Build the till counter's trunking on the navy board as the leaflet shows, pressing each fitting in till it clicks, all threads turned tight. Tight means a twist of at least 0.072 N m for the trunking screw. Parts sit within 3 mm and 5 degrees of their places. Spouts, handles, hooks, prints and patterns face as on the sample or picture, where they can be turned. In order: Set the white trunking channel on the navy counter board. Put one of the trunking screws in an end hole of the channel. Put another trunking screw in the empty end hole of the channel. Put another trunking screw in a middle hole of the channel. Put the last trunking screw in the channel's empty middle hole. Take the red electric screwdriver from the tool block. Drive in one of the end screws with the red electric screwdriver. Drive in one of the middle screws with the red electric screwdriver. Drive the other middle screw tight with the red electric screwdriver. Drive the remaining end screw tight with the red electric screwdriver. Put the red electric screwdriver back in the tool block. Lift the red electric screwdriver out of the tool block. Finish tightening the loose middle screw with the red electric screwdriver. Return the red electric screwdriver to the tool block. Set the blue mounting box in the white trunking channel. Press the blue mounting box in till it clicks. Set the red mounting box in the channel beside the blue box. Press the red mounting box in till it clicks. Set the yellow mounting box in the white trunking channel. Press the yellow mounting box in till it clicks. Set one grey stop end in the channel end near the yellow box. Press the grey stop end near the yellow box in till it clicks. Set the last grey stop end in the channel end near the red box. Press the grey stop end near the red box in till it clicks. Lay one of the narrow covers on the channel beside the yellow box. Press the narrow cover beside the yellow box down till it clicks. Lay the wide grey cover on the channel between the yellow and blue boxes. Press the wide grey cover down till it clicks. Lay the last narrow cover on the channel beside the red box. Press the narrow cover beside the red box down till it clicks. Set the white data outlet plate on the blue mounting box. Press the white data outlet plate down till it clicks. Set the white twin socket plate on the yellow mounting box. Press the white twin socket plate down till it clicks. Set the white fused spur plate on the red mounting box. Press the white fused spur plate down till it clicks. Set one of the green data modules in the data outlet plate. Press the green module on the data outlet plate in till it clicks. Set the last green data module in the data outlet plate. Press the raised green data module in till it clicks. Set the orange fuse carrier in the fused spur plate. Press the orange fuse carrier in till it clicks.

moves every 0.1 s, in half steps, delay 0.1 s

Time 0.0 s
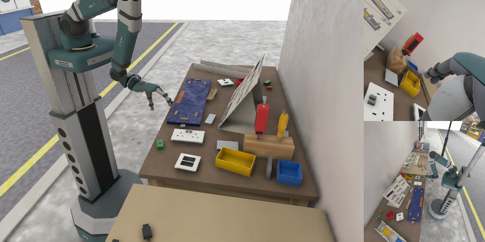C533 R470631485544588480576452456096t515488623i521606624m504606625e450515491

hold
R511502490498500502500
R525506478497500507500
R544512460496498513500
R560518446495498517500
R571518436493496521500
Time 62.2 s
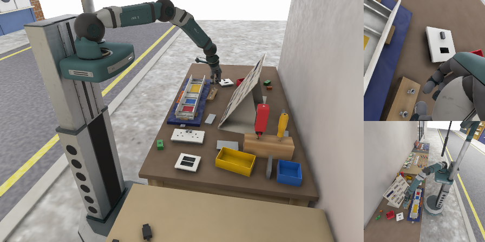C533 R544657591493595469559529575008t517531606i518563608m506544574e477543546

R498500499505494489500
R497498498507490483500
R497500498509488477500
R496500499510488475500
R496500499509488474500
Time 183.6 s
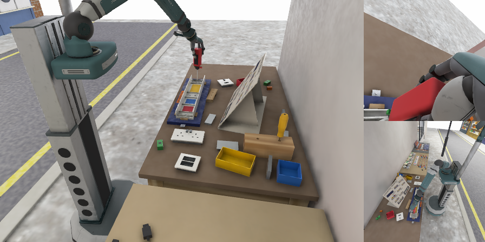C533 R519621625503600501572497569035t505520623i524567625m507573626e449512557

hold
R500512497
hold
R500510500
hold
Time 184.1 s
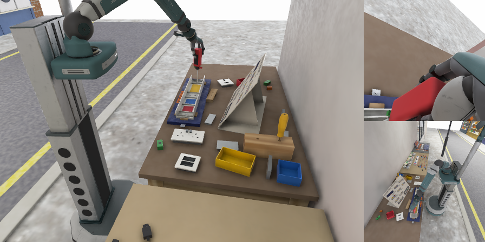C533 R519621625503600500572497569035t505520623i524567625m507573626e449512557

hold
hold
R499512498
hold
hold
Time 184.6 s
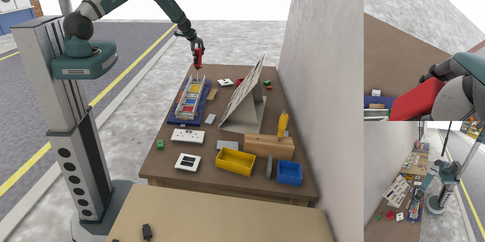C533 R519621625503600501572497569035t505520623i524567625m507573626e449512557

R499510498
hold
hold
R500510500
hold
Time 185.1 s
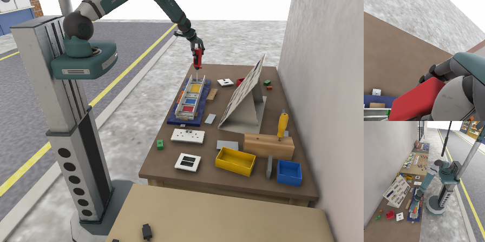C533 R519621625503600500572498569035t505520623i524567625m507573626e449512557

hold
R499512498
hold
R499510498
hold
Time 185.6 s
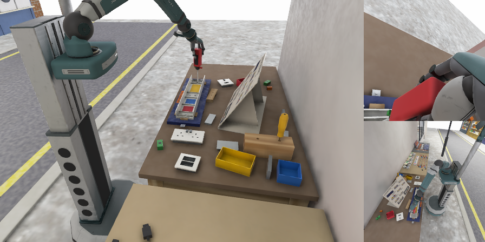C533 R519621625503600501572497569035t505520623i524567625m507573626e450513557

hold
hold
hold
R500510500
hold
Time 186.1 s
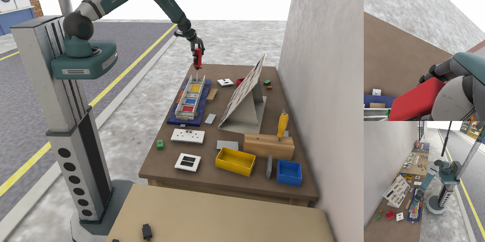C533 R519621625503600500572497569035t505520623i524567625m507573626e450513557

R499512498
hold
hold
hold
hold
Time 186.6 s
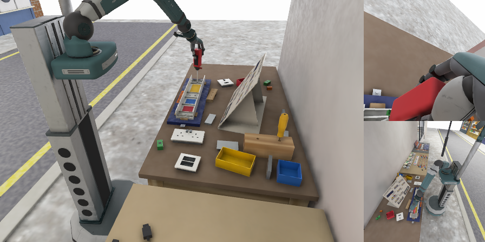C533 R519622625503600500572497569035t505520623i524567625m507573626e450513557

hold
hold
R499508498
R502510499
R502510499
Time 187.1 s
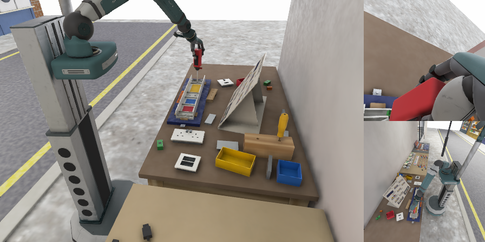C533 R519622625503600500572497569035t504520623i524567625m507573626e450513557

hold
Rt515539487m498478492
hold
Rt519539487
R503510495
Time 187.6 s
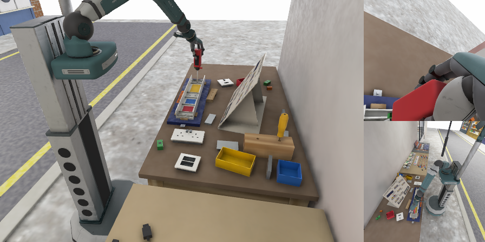C533 R518622626504600501571497570033t498521622i524564624m508573626e449513557

Rt524539487m497477491
hold
Rt527539487i497486495
hold
Rt528540487
R505510491498500501500
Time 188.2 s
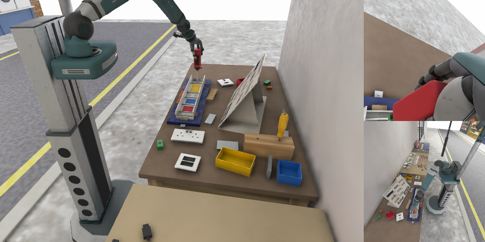C533 R518622627504600501571497570032t496521621i524563624m509573625e449513558

R500508497495492497500t529540486m496476491
R494508505489482493500
R487508506487478490500t529541485
R484508506490480491500
R490504500493488495500t526541485i497482493
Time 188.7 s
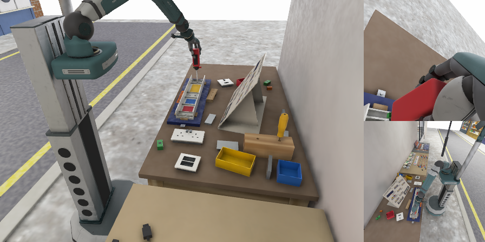C533 R515623629511599494559498581034t502521622i524566625m508574626e448513559

R496498495496494498500
R499488493
R502482493
R503482495
hold
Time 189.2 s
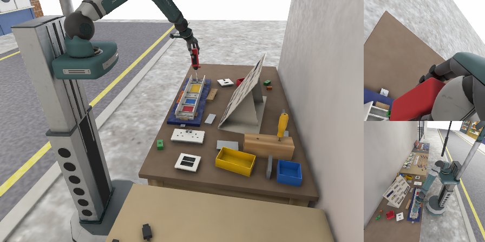C533 R514622629513599491554501584035t505520623i524567625m508574626e447512560

hold
hold
R511468488507510502500
R517450483509518505500
R526428478514526507500t513540486i497482494m498477491
R528406471516530510500
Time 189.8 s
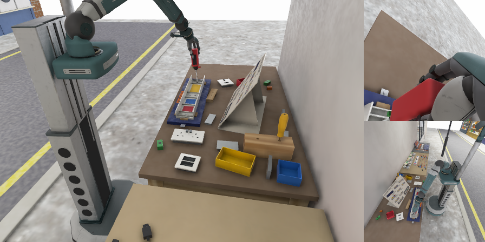C533 R514621629508599493560501580036t506520623i524567625m508574627e447511559

R510402455514528507500
R479454437508518506500
R469482425503512503500
R466496412500510503500
R490498400498512501500
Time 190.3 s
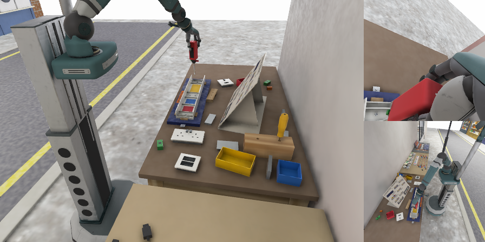C533 R511606615503600501573498568036t510519624i524567625m508573626e442496550

R523498396500516500500t506541485m498479491
R545502401500518500500
R553502404498520501500
R555498403498520501500
R553498401500520500500
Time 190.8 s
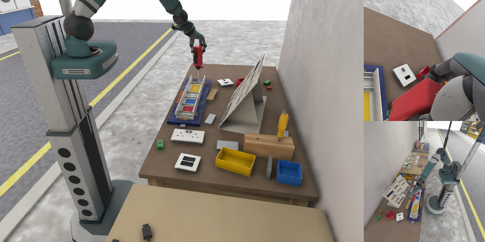C533 R519606589503600500584498555036t509519624i524567625m508573626e443490538

R555500403499520498500
R556500402500520500500
R556500402498520501500
R555500400500520500500
R553498401499520498500
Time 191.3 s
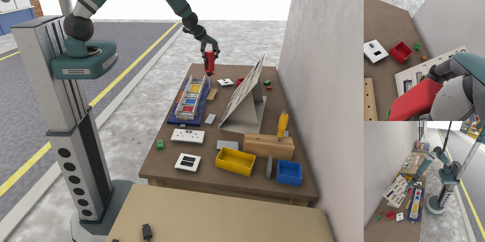C533 R533606564502600499592498538036t509519624i524567625m508573626e449490528

R552498400499520498500
R542498397500520500500t506541485
R534500394500520500500
R522500391500518500500
R511498387499518498500
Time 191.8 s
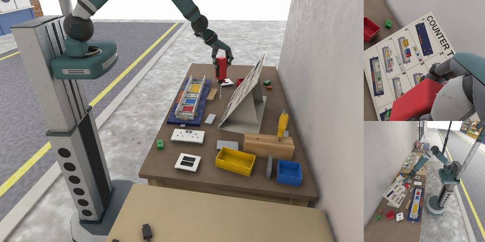C533 R545606534502600499598498518036t507520623i524567625m508574626e454492515

R503498388499520498500
R498500388500520500500
R498500388500520500500
R498498388500520500500
R498498388498520501500
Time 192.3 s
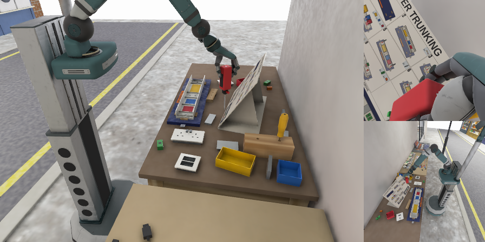C533 R545607508502600498600498502036t507520623i524567625m508574626e454491506

R496498389498520501500
R496500389500520500500
R498500388500520500500
R499500386500520500500
R503498388500518500500
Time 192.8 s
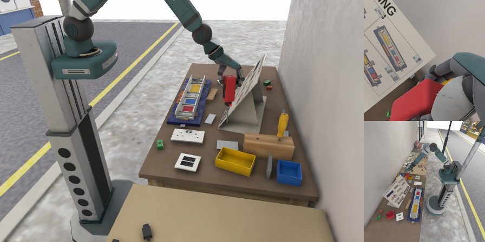C533 R544607479501600498598498483036t507520623i524567625m508574626e454491494

R524500397500516500500
R550498409499512498500
R575500430499506498500
R591500450
R591498466500500500500
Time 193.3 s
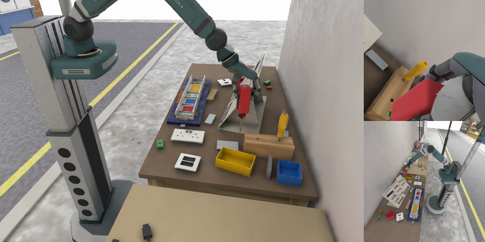C533 R557607456501600498596499472036t507520623i524567625m508574626e459500484

R580498475
R563498482
R544498487
R523498494
hold
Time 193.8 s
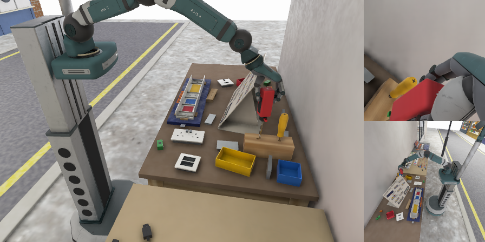C533 R574607450500600498596499472036t507520623i524567625m508574626e468517481

hold
hold
hold
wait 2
R498498501502502499500
R498498501502504499500
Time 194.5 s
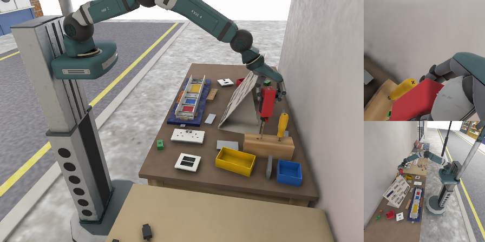C533 R574607450501600498596498472036t507520623i524567625m508574626e468518481

R497498500503504500500
R496498501503504500500
hold
R497498503502502499500
R498498501503504500500
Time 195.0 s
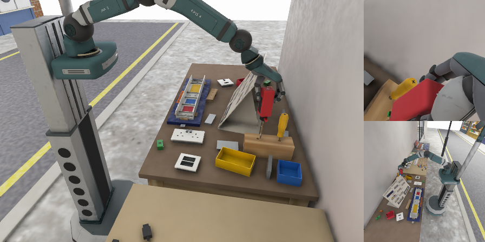C533 R574607451501600500595499469036t507520623i524567625m508574626e468517481

R497498500
R497498500503502500500
R497498500502504499500
R498498501502504499500
R496500501503502500500
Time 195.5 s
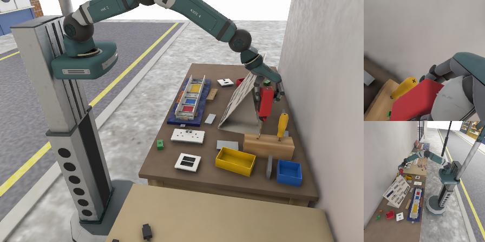C533 R573607451502600502594499466036t507520623i524567625m508574626e468517481

R496504501503502500500
R498508501
R500510500
R500510500500500500500
R499508498
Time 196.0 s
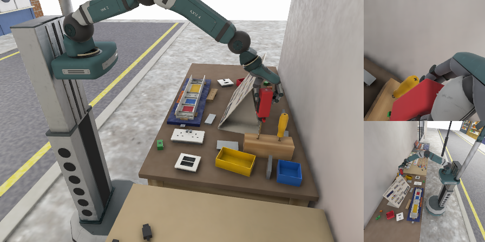C533 R573608451502600503593500464036t507520623i524567625m508574626e468517481

R499508498
R500510500
R500510500
R500510500
hold
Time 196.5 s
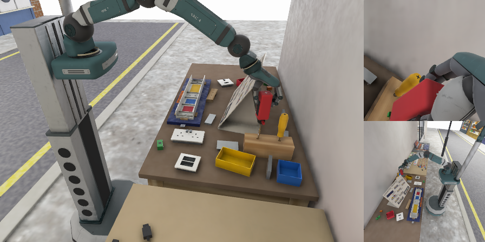C533 R573611451502600503593500464036t506520623i524567625m508574626e469519481

Rt510540486i497481493m498478492
hold
hold
R500518500
R500530500
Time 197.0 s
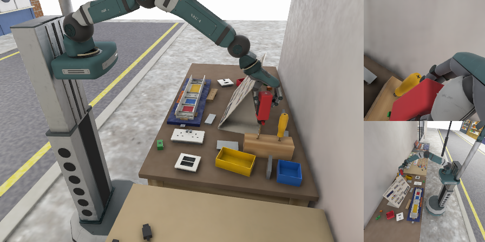C533 R573611451502600503593499464036t507520623i524567625m508574626e469519481

R498544501
R498558501t512540486i498482494m498477491
R506546501
R500528500
R498522501
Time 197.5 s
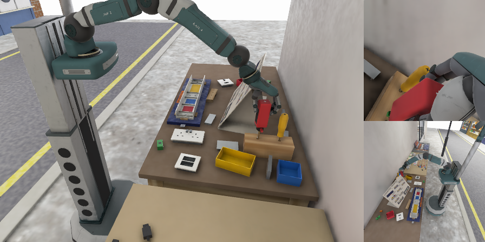C533 R573621451501600504593500464036t509519624i524568625m507573626e470525480

R500520500
Rt507541485m498478491
R500502500
hold
hold
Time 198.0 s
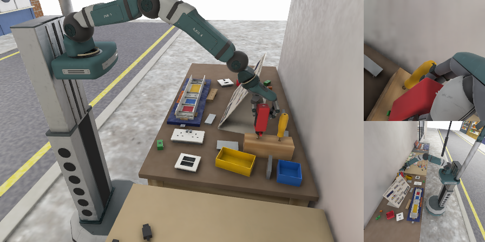C533 R573625451502600503593500464036t510519624i524568625m507573626e471528480

Rt503522495i498490497m500489496
Rt501500500i500500501m500499500
Rt500498500i500502500m500502500
Rt500496500i500504500m500504500
Rt502492499i500511499m500510499
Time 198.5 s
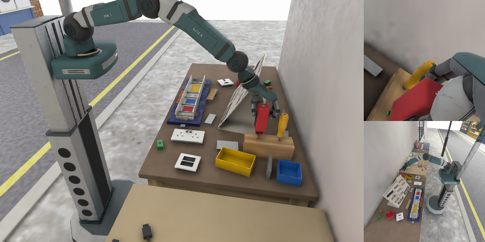C533 R573625451502600503593500464041t509516624i524570626m507575626e471528480

Rt504486500i500518500m499515499
Rt504491500i500513500m499508499
Rt503497501
hold
Rt501502500
Rt501501500
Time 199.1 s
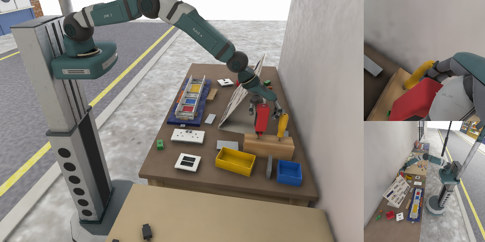C533 R573625451502600503593499464066t514506624i524586625m506587625e471528480

Rt501501500
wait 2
R500478500
R500454500m500499500
R493428501
R481418505t500499500i500501500m500501500
R455430514
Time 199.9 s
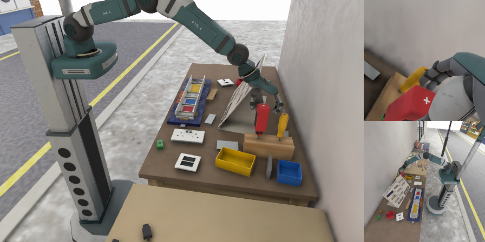C533 R572616451502600503593499464064t515507624i524586625m506586625e469521480

R427454522
R410476526t500499500
R405492532
R412500547501496502500
R425502563500492503500
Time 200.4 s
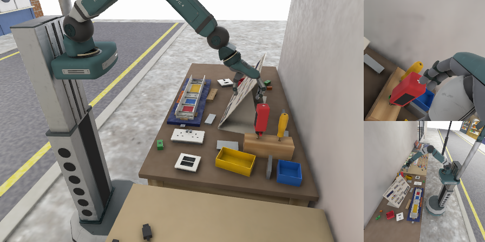C533 R553605457503600503593499464066t515506624i524587625m506588625e458499484

R451504582500488503500
R474504597501484502500
R490504604500480500500
R499502605498480501500
R500502607500480503500
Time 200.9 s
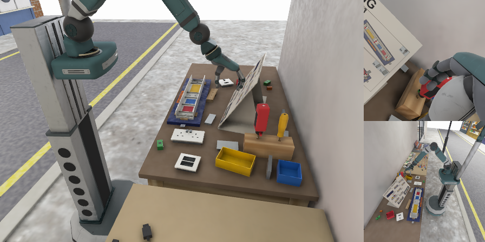C533 R541605479502600503597499476066t515506624i524587625m506588625e452489493

R501502608500478500500
R501502608500478500500
R502500605500480500500
R502500600500480500500
R500500591500482500500
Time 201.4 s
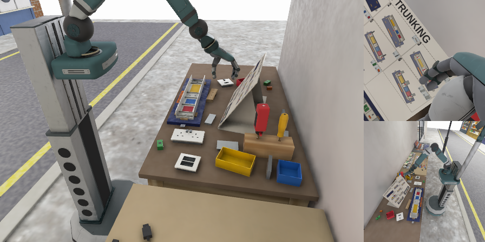C533 R541606506501600502600499495066t515506624i524587625m506588625e452489504

R500502575500486500500
R499502558500490500500
R500500534500494500500
hold
hold
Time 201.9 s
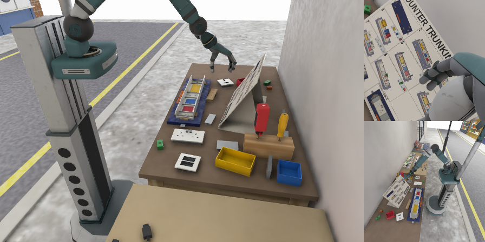C533 R542606524501600502600499507066t515506624i524587625m506588625e453489511

hold
B498500498
B490500490
B479500479
B468501469
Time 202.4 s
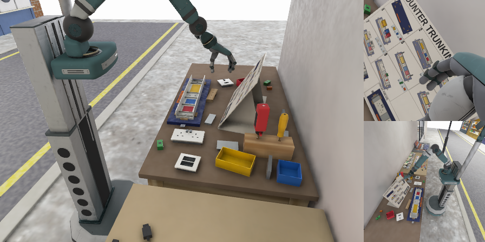C533 R541606522500600502600500506066t515506624i524587625m506588625e451489510

R493496498 B459501461
B451502453
R499500499 B444503445
B438503439
B434503437
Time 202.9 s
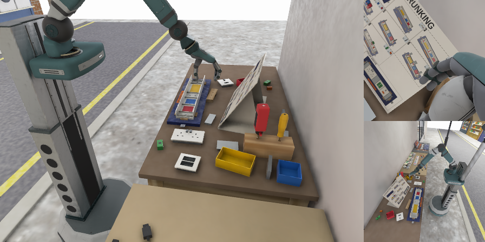C533 R518606499501600502599499490066t515506624i524587625m506588625e428489502

B432504434
B433504432
B436504436
B439504440
B444503445
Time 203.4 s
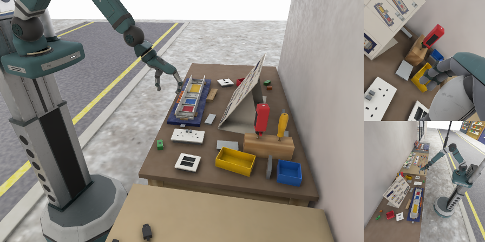C533 R477606472501600501594499466066t515506624i524587625m506588625e391489497

B451502453
B460502462
B470501470
R505502497 B480501480
B491501491
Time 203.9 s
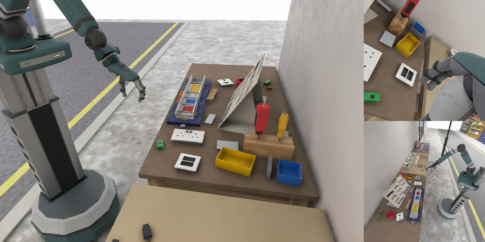C533 R444606460502600501587499450066t515506624i524587625m506588625e363489499

R504502501
hold
hold
hold
hold
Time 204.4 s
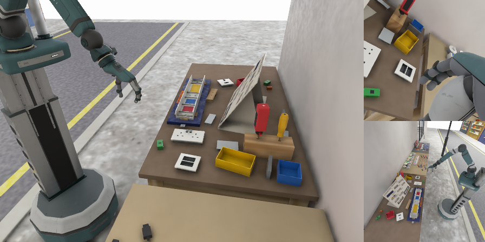C533 R443606460501600501586499450066t515506624i524587625m506588625e362489500

hold
hold
hold
hold
B501500500
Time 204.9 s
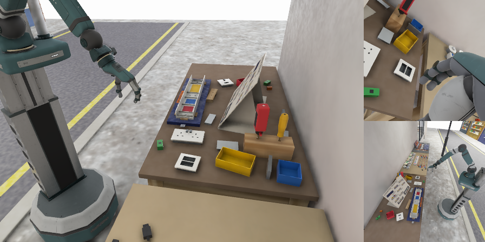C533 R443606460502600501586499449066t515506624i524587625m506588625e362489499

B507500500
B517500500
B528500497
B538500494
B546499493
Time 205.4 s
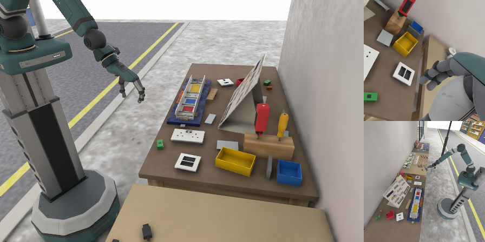C533 R448606457502600501587499450066t515506624i524587625m506588625e368489496

B553499493
B559499495
B563499496
B567499496
B569499497
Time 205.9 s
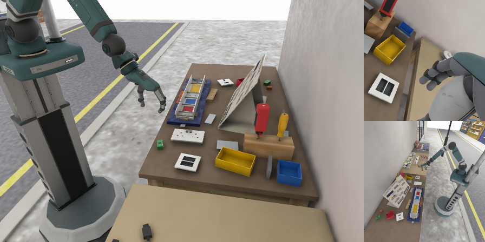C533 R470606437502600501586499449066t515506624i524587625m506588625e390489477

B569499498
B568499498
B564499499
B559499500
B553499500
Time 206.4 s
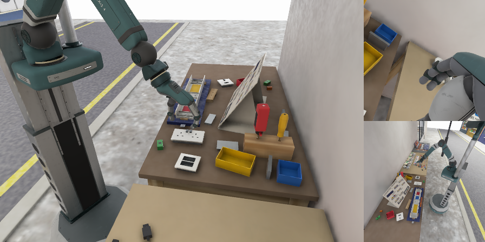C533 R500606410501600501585499448066t515506624i524587625m506588625e422489449

B547499500
B538499501
B529499502
B519499502
B508499502
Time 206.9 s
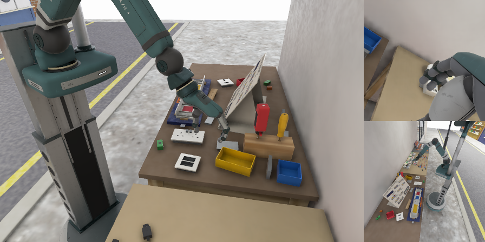C533 R515606396501600501585500448066t515506624i524587625m506588625e435489438

hold
hold
hold
hold
hold
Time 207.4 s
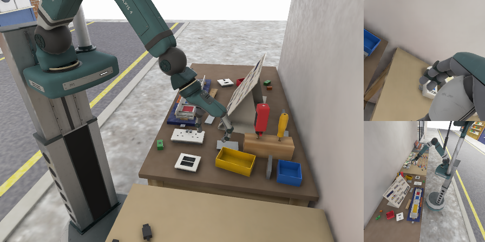C533 R517606396502600501586499448066t515506624i524587625m506588625e437489437

hold
hold
hold
B500500500
E511500
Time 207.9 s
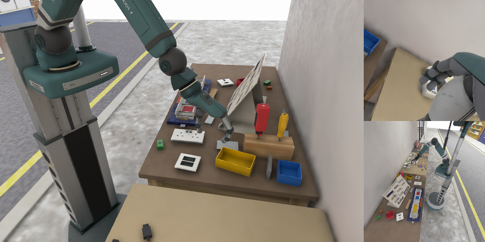C533 R517606395502600501585499448066t515506624i524587625m506588625e437489437

E534501
E565502
E596504
E624505
E644506
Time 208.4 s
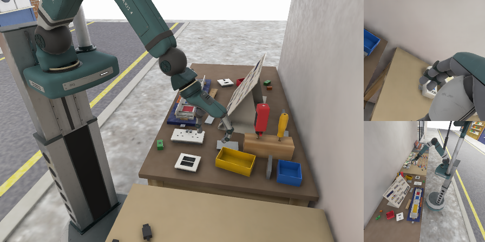C533 R517606395502600501585499448066t515506624i524587625m506588625e437489437

E654506
E653506
E643506
E623505
E595504
